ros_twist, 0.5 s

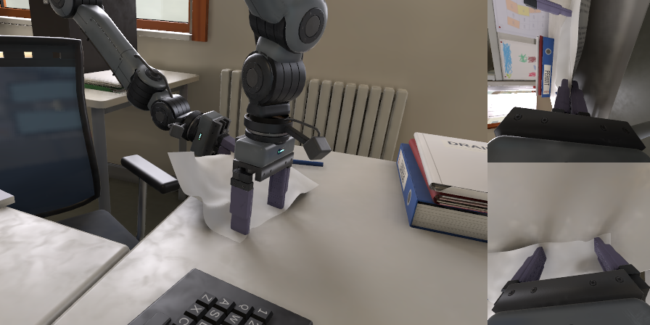R 454 -319 13, 0 1 -100, -73 -68 0, 93. L 480 -108 20, 74 -59 -31, -24 20 -95, 6. Base. Camera 304 -808 291, 22 91 -36, 98 -21 7

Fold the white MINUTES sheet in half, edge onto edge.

right_twist: {linear: {x: 0.000, y: 0.003, z: 0.028}, angular: {x: -0.01, y: 0.00, z: 0.01}}
right_gripper: {position: 0.090}
left_twist: {linear: {x: 0.000, y: 0.000, z: 0.000}, angular: {x: 0.00, y: 0.00, z: 0.00}}
left_gripper: {position: 0.000}
cmd_vel: {linear: {x: 0.000, y: 0.000}, angular: {z: 0.000}}
